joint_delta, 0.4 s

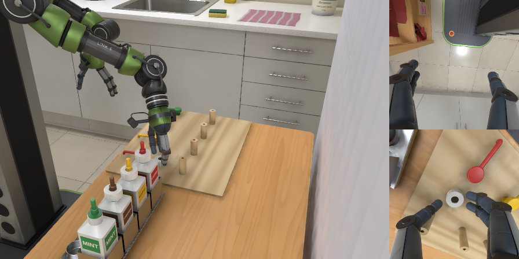R joints -27 18 43 -46 -61 -80, 513 -78 802, 0 0 -100, -64 77 0, 44, tips 0 -31 145, 12 30 147, -12 30 147. L joints 1 -33 96 0 -103 -1, 121 222 820, 0 0 -100, -100 0 0, 126, tips 0 75 145, 12 -74 147, -12 -74 147. Torso joints 825. Base. Camera 873 -877 1394, -27 82 -50, 95 32 1

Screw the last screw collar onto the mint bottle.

R501526429480531538499t500500500i500500500m500500500 B500500500
